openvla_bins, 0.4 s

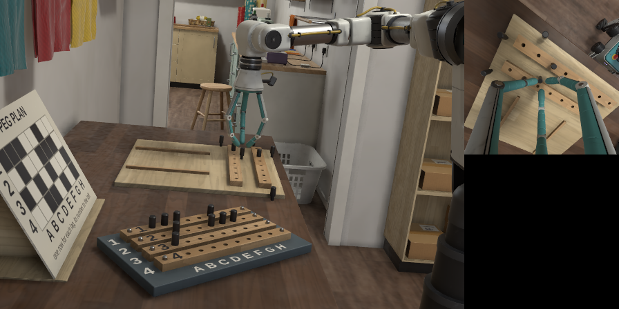R 30 -35 1569, -9 96 26, 9 27 -96, 21, tips 0 -17 199, 14 8 200, -15 8 199. Base. Camera 453, 9 -96 -27

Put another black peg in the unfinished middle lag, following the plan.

127 136 131 128 128 128 30 128 128 128 128 128 128 128 128 128 128 128 128
